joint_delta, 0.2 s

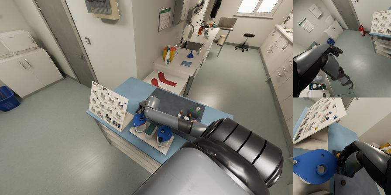R joints -4 42 -20 105 12 -57 44, 525 -346 166, -1 -2 -100, 98 -20 0, 33, tips 17 21 123, 26 71 125, 6 71 124, -13 40 63. L joints -24 71 65 127 90 -97 16, 371 482 601, 0 0 -100, -100 0 0, 96, tips 17 13 122, 29 -106 123, 6 -107 125, -18 -107 121. Torso joints 928. Base. Head -38 45. Camera 114 -50 826, 56 -44 -71, -62 -79 0

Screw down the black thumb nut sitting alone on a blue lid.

R521625467496745631255499t500501501i500500500m500500501r500501503 L500501498499499501500500 B500500500 E500500
